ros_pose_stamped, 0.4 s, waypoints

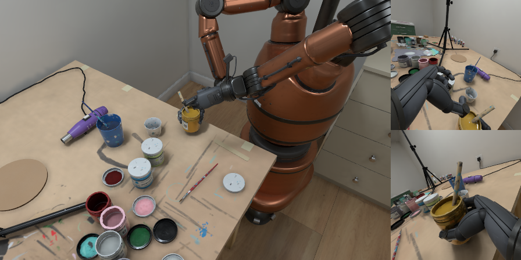R 482 118 59, 35 89 -29, 93 -36 0, 58, tips 13 3 104, 18 73 105, 3 75 105, -11 76 102. L 489 174 221, 45 -71 -55, -83 -56 4, 29, tips 13 -11 91, 13 -68 92, 5 -37 62, -8 -34 55. Camera 599 828 784, -13 -67 -74, -98 19 0
right_pose: {position: {x: 0.4820, y: 0.1183, z: 0.0587}, orientation: {x: -0.663, y: -0.455, z: -0.492, w: 0.335}}
right_gripper: {position: 0.0579}
right_thumb: {thumb_x: 0.0128, thumb_y: 0.0034, thumb_z: 0.1042}
right_index: {index_x: 0.0176, index_y: 0.0728, index_z: 0.1050}
right_middle: {middle_x: 0.0028, middle_y: 0.0750, middle_z: 0.1053}
right_ring: {ring_x: -0.0111, ring_y: 0.0756, ring_z: 0.1020}
left_pose: {position: {x: 0.4885, y: 0.1743, z: 0.2208}, orientation: {x: 0.780, y: -0.405, z: 0.412, w: 0.241}}
left_gripper: {position: 0.0291}
left_thumb: {thumb_x: 0.0130, thumb_y: -0.0106, thumb_z: 0.0908}
left_index: {index_x: 0.0131, index_y: -0.0680, index_z: 0.0915}
left_middle: {middle_x: 0.0054, middle_y: -0.0367, middle_z: 0.0620}
left_ring: {ring_x: -0.0085, ring_y: -0.0337, ring_z: 0.0553}

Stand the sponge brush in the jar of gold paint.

right_pose: {position: {x: 0.4816, y: 0.1180, z: 0.0465}, orientation: {x: -0.663, y: -0.455, z: -0.491, w: 0.334}}
right_gripper: {position: 0.0430}
right_thumb: {thumb_x: 0.0138, thumb_y: 0.0255, thumb_z: 0.1022}
right_index: {index_x: 0.0176, index_y: 0.0617, index_z: 0.1050}
right_middle: {middle_x: 0.0030, middle_y: 0.0661, middle_z: 0.1044}
right_ring: {ring_x: -0.0101, ring_y: 0.0736, ring_z: 0.1020}
left_pose: {position: {x: 0.4875, y: 0.1984, z: 0.2342}, orientation: {x: 0.780, y: -0.405, z: 0.412, w: 0.241}}
left_gripper: {position: 0.0294}
left_thumb: {thumb_x: 0.0131, thumb_y: -0.0106, thumb_z: 0.0907}
left_index: {index_x: 0.0125, index_y: -0.0678, index_z: 0.0915}
left_middle: {middle_x: 0.0054, middle_y: -0.0371, middle_z: 0.0616}
left_ring: {ring_x: -0.0085, ring_y: -0.0337, ring_z: 0.0554}
